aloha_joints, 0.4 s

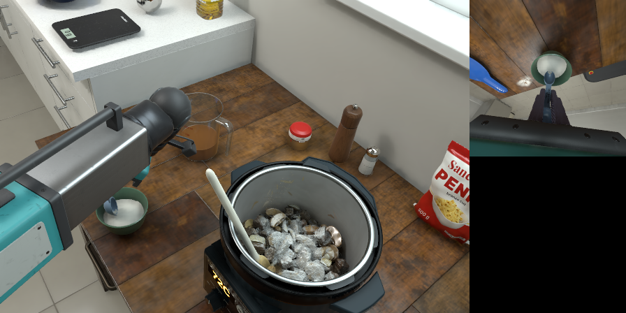R joints 67 85 147 28 -102 -119, 395 -495 106, 32 44 -84, -81 59 0, 15. Torso joints 626. Camera -176 -356 767, 54 -46 -71, -60 -80 6
[1.170, 1.489, 0.147, 0.496, -1.780, -2.078, 0.12, 0.626]

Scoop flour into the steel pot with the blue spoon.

[1.191, 1.470, 0.158, 0.468, -1.763, -2.110, 0.00, 0.626]
